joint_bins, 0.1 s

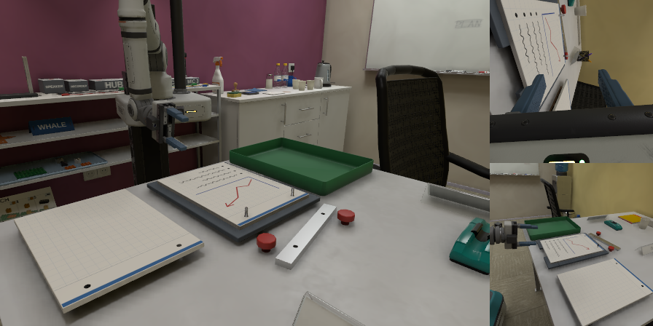R joints 19 51 135 -34 -85 86, 585 -52 119, 95 26 -17, 16 5 98, 70. Torso joints 486. Base. Camera 1389 -293 318, -83 45 -32, 47 88 1

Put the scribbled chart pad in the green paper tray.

127 134 125 129 125 126 163 128 128 128 128
